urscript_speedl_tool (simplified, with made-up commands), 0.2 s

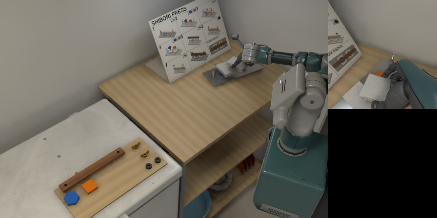R 345 1094 1410, -38 86 34, 69 1 73, 35, tips 14 12 124, 16 79 126, 6 45 63, -10 43 56, -22 42 50. Base. Camera 1179, 0 70 71, 100 0 0

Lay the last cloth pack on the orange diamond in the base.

speedl(in_tool([0.016, 0.204, 0.063, -0.45, 0.01, 0.80]), a=5)
rq_move(201)
set_thumb([0.000, 0.000, 0.000])
set_index([0.000, 0.000, 0.000])
set_middle([0.000, 0.000, 0.000])
set_ring([0.000, 0.000, 0.000])
set_little([0.000, 0.000, 0.000])
set_base([0.000, 0.000, 0.00])
